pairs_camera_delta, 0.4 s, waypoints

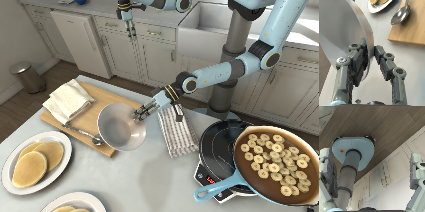R -159 -393 1010, 7 65 76, -31 -70 64, 104. L -88 46 662, -82 57 2, 4 2 100, 8. Camera 680, -7 -65 -75

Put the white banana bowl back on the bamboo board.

R: position x=+0 y=+0 z=+0 | L: position x=-44 y=-24 z=+56 rotation rx=-6.5 ry=+22.7 rz=+4.8 grip=-8
